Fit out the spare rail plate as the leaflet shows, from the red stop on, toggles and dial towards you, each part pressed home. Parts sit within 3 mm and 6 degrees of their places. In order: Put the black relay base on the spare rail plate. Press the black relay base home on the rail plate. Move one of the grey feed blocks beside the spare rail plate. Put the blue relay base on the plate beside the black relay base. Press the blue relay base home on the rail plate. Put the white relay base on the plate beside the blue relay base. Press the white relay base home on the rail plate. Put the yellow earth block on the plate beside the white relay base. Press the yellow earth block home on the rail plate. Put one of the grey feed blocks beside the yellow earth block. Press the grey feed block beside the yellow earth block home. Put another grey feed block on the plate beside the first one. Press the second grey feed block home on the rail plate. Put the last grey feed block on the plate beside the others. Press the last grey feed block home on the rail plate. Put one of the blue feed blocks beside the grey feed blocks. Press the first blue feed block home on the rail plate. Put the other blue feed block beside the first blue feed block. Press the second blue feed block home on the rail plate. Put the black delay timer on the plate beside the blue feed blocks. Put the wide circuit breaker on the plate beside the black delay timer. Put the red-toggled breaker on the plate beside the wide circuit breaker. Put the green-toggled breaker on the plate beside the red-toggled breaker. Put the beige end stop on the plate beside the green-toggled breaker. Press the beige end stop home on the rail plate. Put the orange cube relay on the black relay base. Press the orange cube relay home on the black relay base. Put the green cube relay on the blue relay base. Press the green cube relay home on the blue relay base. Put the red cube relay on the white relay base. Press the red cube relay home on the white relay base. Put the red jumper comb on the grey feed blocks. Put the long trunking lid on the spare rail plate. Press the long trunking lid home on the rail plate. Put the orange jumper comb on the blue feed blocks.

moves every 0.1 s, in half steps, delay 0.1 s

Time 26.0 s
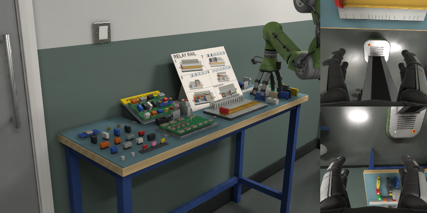C517 R720598713500600500427500431126t518426647i518574647m482574647r482426647e705555640 L619598639500600500573500569126t518574647i518426647m482426647r482574647e635557567

hold
L496500502500498500500
L488500508500496500500
R500498497 L471500517500490500500
R500498497 L451498526500484500500
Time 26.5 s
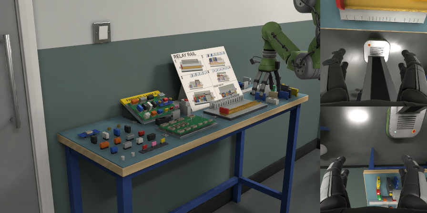C517 R720598713500600500427500431126t518426647i518574647m482574647r482426647e705555640 L617598641500600500571500570126t518574647i518426647m482426647r482574647e635557568

L426498535500478500500
L402498538501472501500
L378500529501466501500
L360500512501460501500
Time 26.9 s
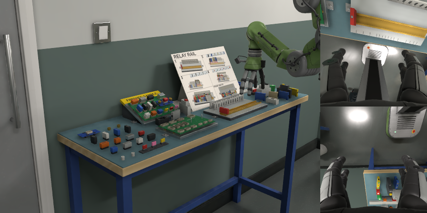C517 R720598713500600500427500431126t518426647i518574647m482574647r482426647e705555640 L600598648500600500558500581126t518574647i518426647m482426647r482574647e631557579

L355498486501456501500
L358498456500456503500
L373498425500456503500
L390498404500456503500
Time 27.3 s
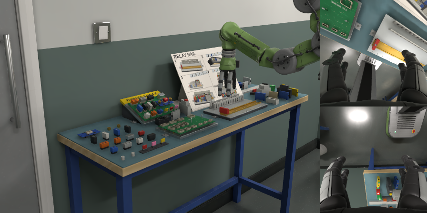C517 R719598713500600500427500431126t518426647i518574647m482574647r482426647e705555640 L571598644501600500532500595126t518574647i518426647m482426647r482574647e622556588

L407498389500456503500
L418500380499456501500
L427500372499456501500
L434500368499456501500
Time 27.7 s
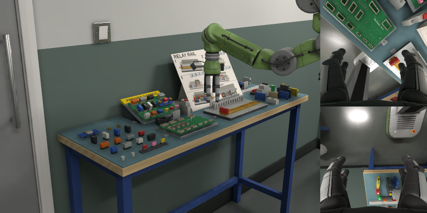C517 R719598713500600500427500431126t518426647i518574647m482574647r482426647e705555640 L552598621501600501501499600126t518574647i518426647m482426647r482574647e617556584

L447500363499456501500
L458500360499456501500
L469500357499456501500
L479500355497456500500
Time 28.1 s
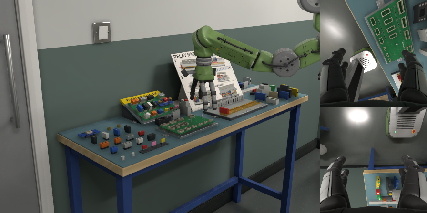C517 R719598713500600500427500431126t518426647i518574647m482574647r482426647e705555640 L541598593500600501470499595126t518574647i518426647m482426647r482574647e614556578

L492500362497458500500
L500500374497462500500
L507500395497468500500
L510498416497476500500
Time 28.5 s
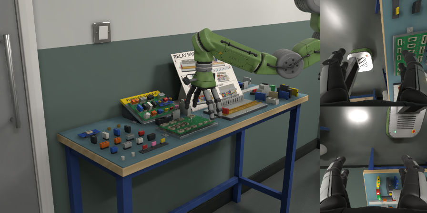C517 R719598713500600500427500431126t518426647i518574647m482574647r482426647e705555640 L539598567500600501444499583126t518574647i518426647m482426647r482574647e613556573

L512498440497482500500
L508500461497488500500
L505500480499494501500
hold
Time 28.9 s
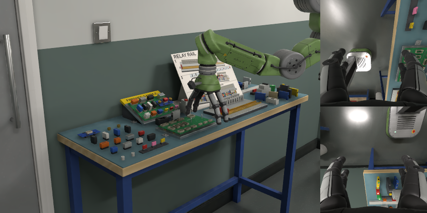C517 R719598713500600500427500431126t518426647i518574647m482574647r482426647e705555640 L541598555500600500435500576126t518574647i518426647m482426647r482574647e614556570

hold
hold
R501494499 L503494500
R501482499e500482500 L503480500e500484500
R503468500e500468500 L501468499e497470500
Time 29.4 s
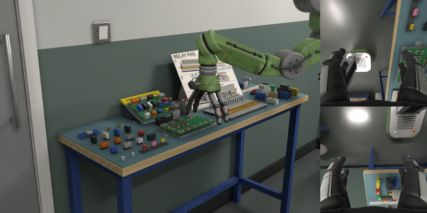C517 R719598713500600500427500431126t518426647i518574647m482574647r482426647e705554640 L541598555500600500435500576126t518574647i518426647m482426647r482574647e614556570

R501464501e500464500 L501464499e497464500
R503476500e500476500 L501476499e500474500
Le500488500
hold
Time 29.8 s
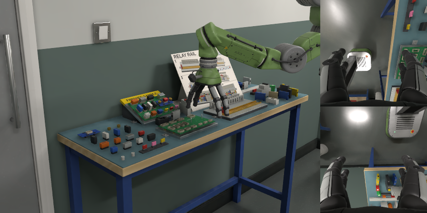C517 R719592713500600500427500431126t518426647i518574647m482574647r482426647e705548640 L541592555500600500435500576126t518574647i518426647m482426647r482574647e614550570

R500500500
hold
hold
hold
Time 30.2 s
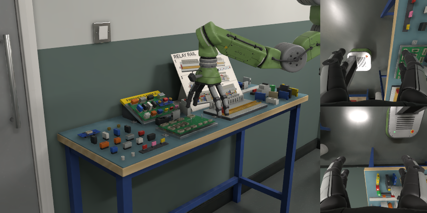C517 R719592713500600500427500431126t518426647i518574647m482574647r482426647e705548640 L541592555500600500435500576126t518574647i518426647m482426647r482574647e614550570

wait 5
B500501500
B501507500
B504516500
B506527501
B508537501
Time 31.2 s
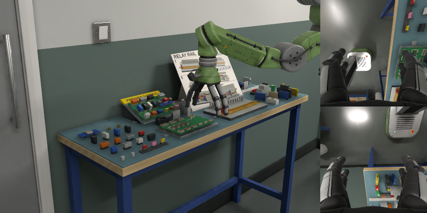C517 R718592712500600500427499431126t518426647i518574647m482574647r482426647e703548638 L540591554499600500435500576126t518574647i518426647m482426647r482574647e611550568

B510546501
B512553501
B512558501
B513561501
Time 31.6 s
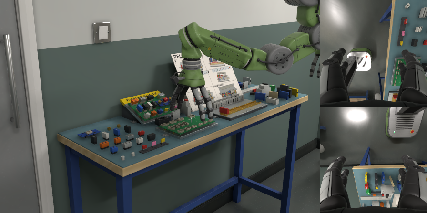C517 R701592702500600500427500431126t518426647i518574647m482574647r482426647e687548629 L523592544499600500435500576126t518574647i518426647m482426647r482574647e596550559

B513563501
B514563502
B513560501
B512556501
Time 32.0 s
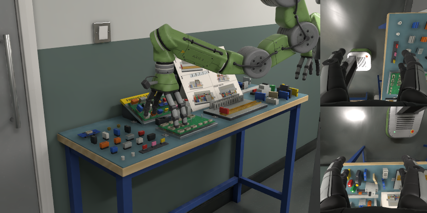C517 R678592689500600500428500431126t518426647i518574647m482574647r482426647e664548616 L501592530500600500434500575126t518574647i518426647m482426647r482574647e574550545

B510551501
B509544501
B508535501
B506525501
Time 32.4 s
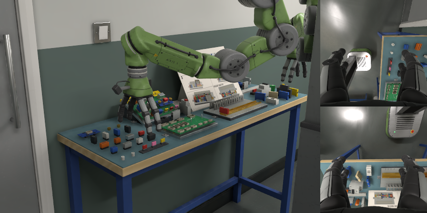C517 R658591677500600500428500431126t518426647i518574647m482574647r482426647e646548604 L482592517500600500434500575126t518574647i518426647m482426647r482574647e555549533

B503515500
hold
hold
L507496501
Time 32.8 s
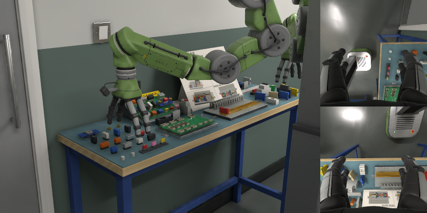C517 R652592673500600500428500431126t518426647i518574647m482574647r482426647e639548600 L475592513500600500434500575126t518574647i518426647m482426647r482574647e549549529

hold
hold
hold
hold
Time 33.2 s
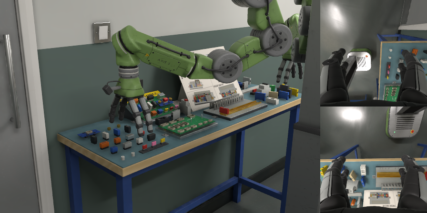C517 R654592674500600500428500431126t518426647i518574647m482574647r482426647e639548600 L477591514499600500434500575126t518574647i518426647m482426647r482574647e549550529

hold
hold
hold
R489500506499494499500t500501500i500499500m500499500r500501500
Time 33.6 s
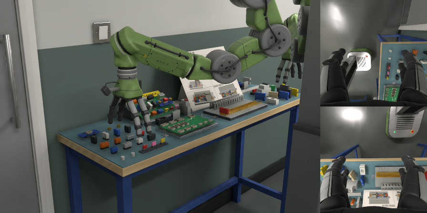C517 R653592673500600500428500431126t518426647i518574647m482574647r482426647e639548600 L476592514500600500434500575126t518574647i518426647m482426647r482574647e549550529

R468500511499484499500t500507500i500494500m500494500r500506500
R437500517496470496500t500512500i500488500m500488500r500512500
R410500519496456493500t500511500i500489500m500489500r500511500
R501500499500500500500t500509499i500490499m500490499r500510499
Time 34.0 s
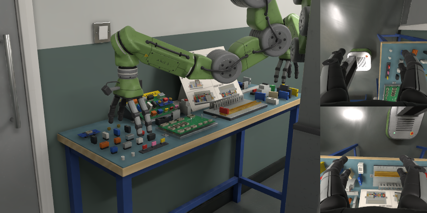C517 R650592674501600499431500427117t518433647i518567647m482567647r482433647e640548601 L476592514500600500434500575126t518574647i518426647m482426647r482574647e549549529

Rt500506500i500489500m500489500r500511500
Rt500505500i500489500m500489500r500511500
Rt500505500i500488500m500488500r500512500
Rt500507500i500490500m500490500r500510500
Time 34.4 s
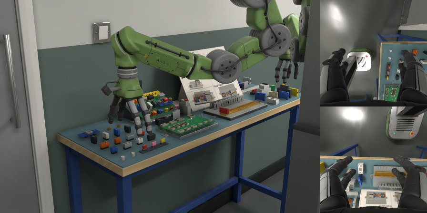C517 R650592674501600499431500427093t518443647i518553647m482553647r482447647e640548601 L476592514500600500434500575126t518574647i518426647m482426647r482574647e549549529

Rt500508500i500496500m500496500r500504500
Rt500508500i500496500m500496500r500504500
Rt500499500i500496500m500496500r500504500
Rt500511499i500476496m500476496r500524496
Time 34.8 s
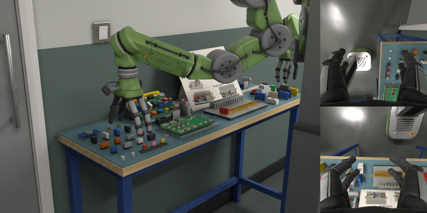C517 R650592674501600499431500427076t518453647i518544647m482544647r482456647e640548601 L476592514500600500434500575126t518574647i518426647m482426647r482574647e549550529

Rt500502500i500499500m500499500r500501500
Ri500503500m500503500r500497500
Rt500499500i500511501m500511501r500489501e500508503
hold
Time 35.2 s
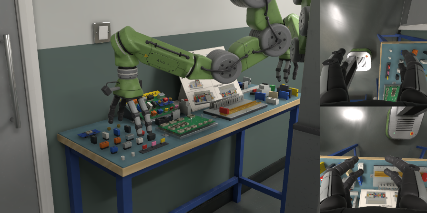C517 R650592674501600499431500427064t518457647i518537646m482537646r482463646e640548601 L476592514500600500434500575126t518574647i518426647m482426647r482574647e549550529

R493496507500496500500
R481498515500492500500
R501500499500500500500
hold
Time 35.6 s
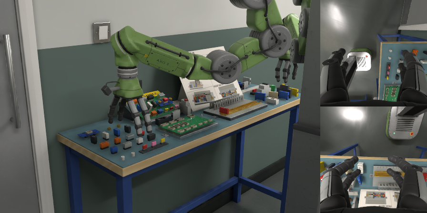C517 R650592675501600499432500427069t518457646i518542646m482542646r482458646e640549602 L476592514500600500434500575126t518574647i518426647m482426647r482574647e549550529

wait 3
R501500501
R505500513
R508500529
R513500545
R514500558
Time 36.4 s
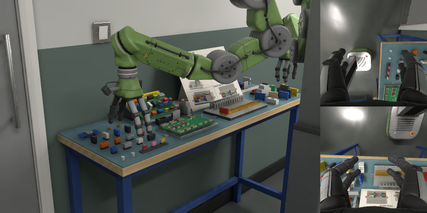C517 R650592677501600499432500427069t518457646i518542646m482542646r482458646e640549605 L476592514500600500434500575126t518574647i518426647m482426647r482574647e549550529

R514500558
R510500548
R495498531501494499500
R474498516500486497500
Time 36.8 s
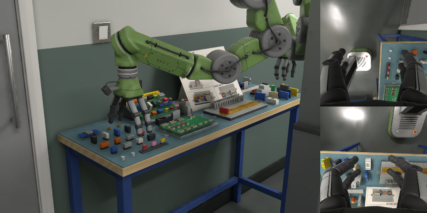C517 R653592688501600498432499427069t518457646i518542646m482542646r482458646e642549616 L476592514500600500434500575126t518574647i518426647m482426647r482574647e549550529

R442498509498474496500
R415498508497462494500
R394500501496450493500
R385500490495442490500
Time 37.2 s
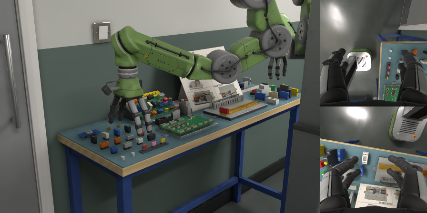C517 R642592692505600497445500416069t518457646i518542646m482542646r482458646e640548619 L476592514500600500434500575126t518574647i518426647m482426647r482574647e549550529

R385500476495438490500
R389500463497438492500
R393498453498438490500
R395498448500438489500 L503498497
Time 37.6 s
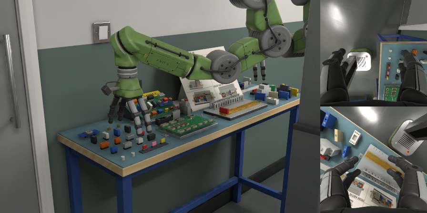C517 R619592688514599498485500401069t518457646i518542646m482542646r482458646e634546618 L476592514500600500434500575126t518574647i518426647m482426647r482574647e549550529

R397498446501438490500
R398500445501438490500
R398500442503438491500
R398500442503438491500
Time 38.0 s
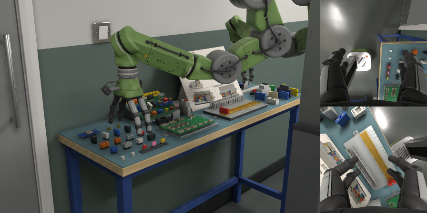C517 R597592677522597507529500404069t518457646i518542646m482542646r482458646e630545614 L476592514500600500434500575126t518574647i518426647m482426647r482574647e549550529

R401500442504438493500
R401500442507438493500
R401500442508440494500
R399500443508440494500
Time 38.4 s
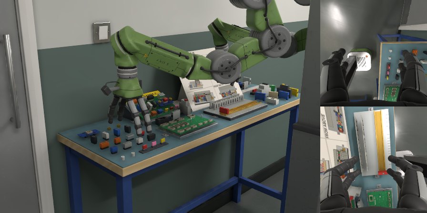C517 R576592666523595520567499426069t518457646i518542646m482542646r482458646e625544611 L476592514500600500434500575126t518574647i518426647m482426647r482574647e549550529

R399500443507438496500
R399500443508438497500
R401500445510438498500
R402502446511438500500
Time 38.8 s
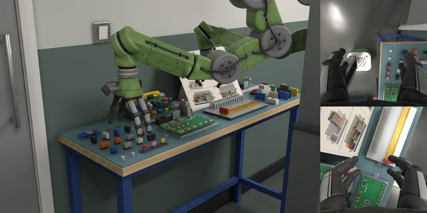C517 R554592654516592535592499461069t518457646i518542646m482542646r482458646e618545609 L476592514500600500434500575126t518574647i518426647m482426647r482574647e549550529

R401506447510438501500
R401518447511438503500
R402534449511438503500
R401550450511438505500
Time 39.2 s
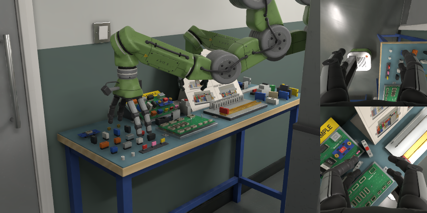C517 R533594643499589546600499504069t518457646i518542646m482542646r482458646e610546605 L476592514500600500434500575126t518574647i518426647m482426647r482574647e549550529

R400564452510438507500
R403572452509438508500
R413568458507444510500
R426556465506452508500
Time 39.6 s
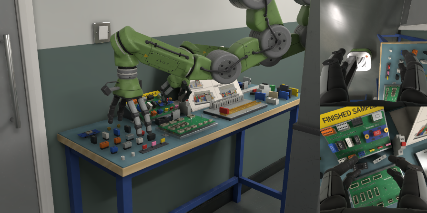C517 R512606632477585548589498546069t518457646i518542646m482542646r482458646e603551602 L476592514500600500434500575126t518574647i518426647m482426647r482574647e549550529

R448540476504464507500
R469524487500478506500
R487510496499490504500
hold
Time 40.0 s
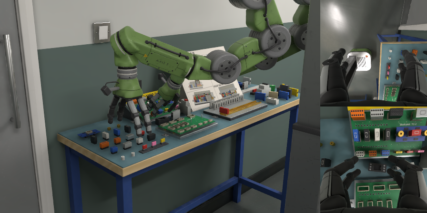C517 R499615626462582543574499568069t518457646i518542646m482542646r482458646e600554601 L476592514500600500434500575126t518574647i518426647m482426647r482574647e549550529

hold
R503498503
hold
hold
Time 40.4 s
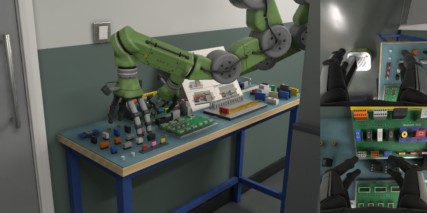C517 R498615626461582542573500569069t518457646i518542646m482542646r482458646e600554601 L476592514500600500434500575126t518574647i518426647m482426647r482574647e549550529

R504498501
hold
R504498501
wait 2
R510492504501504501500
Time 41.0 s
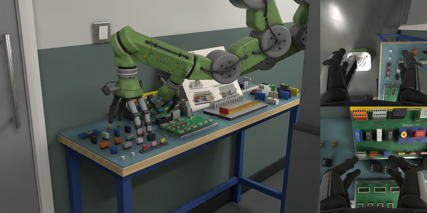C517 R499615626461582542573500569069t518457646i518542646m482542646r482458646e600554601 L476592514500600500434500575126t518574647i518426647m482426647r482574647e549550529

R516488509501508501500
R526490516503514503500
R535496522504518504500
R532502519503518503500
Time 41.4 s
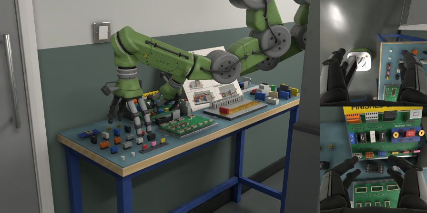C517 R502614629463581546577500563069t518457646i518542646m482542646r482458646e602554601 L476592514500600500434500575126t518574647i518426647m482426647r482574647e549550529

R523502514503512503500
R513502507501506501500
hold
hold
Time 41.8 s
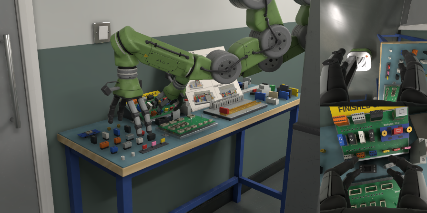C517 R506614632465580549582500558069t518457646i518542646m482542646r482458646e605556601 L476592514500600500434500575126t518574647i518426647m482426647r482574647e549550529

hold
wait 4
Rt500520500i500484500m500484500r500485500
Rt500523501i500487502
Rt500523500i500487502m500486500r500486500
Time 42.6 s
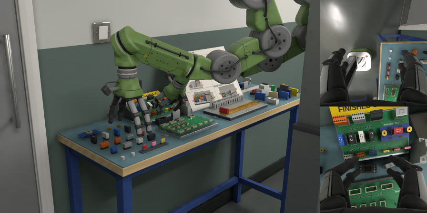C517 R506615632465580549582500557061t518462647i518539647m482539647r482455647e605556601 L476592514500600500434500575126t518574647i518426647m482426647r482574647e549550529

Rt500514500i500487501m500493500r500490500
Ri500485499
Ri500487498
hold
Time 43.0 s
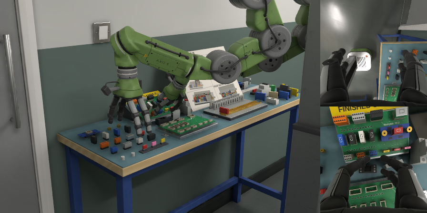C517 R506615631465580549582500557019t518486647i518521648m482525647r482439647e605556601 L476592514500600500434500575126t518574647i518426647m482426647r482574647e549550529

hold
hold
R501508499500502500500
R501516499
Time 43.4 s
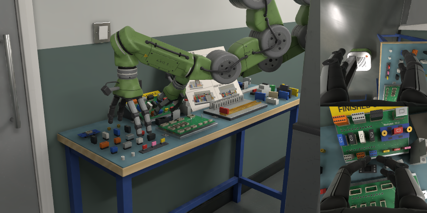C517 R506615632465580549582500557011t518487647i518514647m482524647r482438647e605556601 L476592514500600500434500575126t518574647i518426647m482426647r482574647e549550529

R500524500
R500530500
R503532500
R503528500
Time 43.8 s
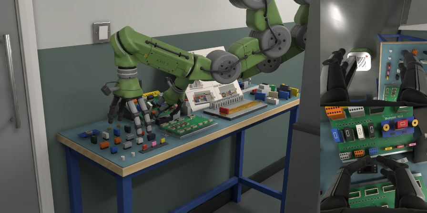C517 R505620631466580550582500557011t518487647i518514647m482524647r482438647e603557601 L476592514500600500434500575126t518574647i518426647m482426647r482574647e549550529

R503520500
R503512500
hold
hold
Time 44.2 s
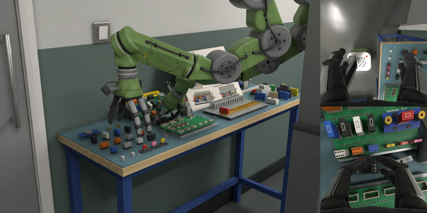C517 R505624631466580550582500557011t518487647i518514647m482524647r482438647e602557601 L476592514500600500434500575126t518574647i518426647m482426647r482574647e549550529

hold
Rm500491500r500507500
hold
Rm500492500r500507500
Rr500505500
Rm500497500
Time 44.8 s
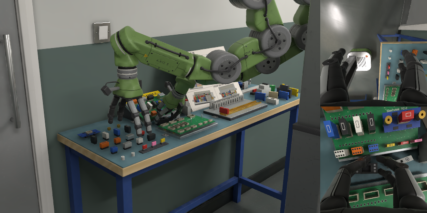C517 R505624631466580550582500557011t518487647i518514647m482517647r482444647e602558601 L476592514500600500434500575126t518574647i518426647m482426647r482574647e549550529

Rm500495499r500506499
Rm500494498r500507499
Rm500492498r500508500
Rm500490497r500509501
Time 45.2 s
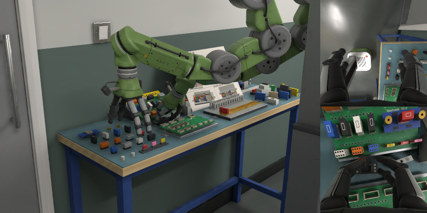C517 R505624631466580550582500557011t518487647i518514647m482516647r482446646e602558601 L476592514500600500434500575126t518574647i518426647m482426647r482574647e549550529

Rm500489496r500511501
Rm500488495r500512502
hold
R503496500
R503486500
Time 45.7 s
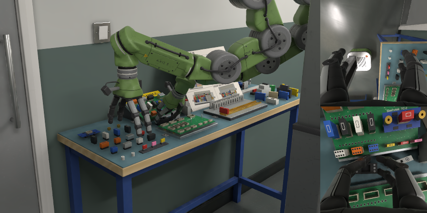C517 R505624631466580550582500557011t518487647i518514647m482515647r482445647e602558601 L476592514500600500434500575126t518574647i518426647m482426647r482574647e549550529

R504472501
R510448501500504500500
R518432504497510500500
R537434508493520499500
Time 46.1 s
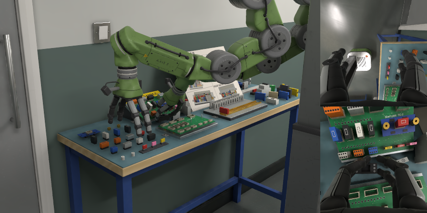C517 R506619632466580550583500556011t518487647i518514647m482515647r482445647e604557601 L476592514500600500434500575126t518574647i518426647m482426647r482574647e549550529

R563452515487532496500
R588474520484548496500
R605488525484558496500
R615498529486564495500
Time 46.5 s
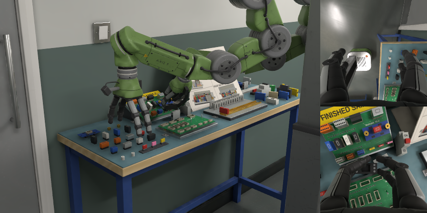C517 R518609634478584549593503537010t518487647i518513647m482515647r482445647e609555602 L476592514500600500434500575126t518574647i518426647m482426647r482574647e549550529

R618498529490566493500
R620500528494568492500
R618500527500570492500
R618500529504570493500
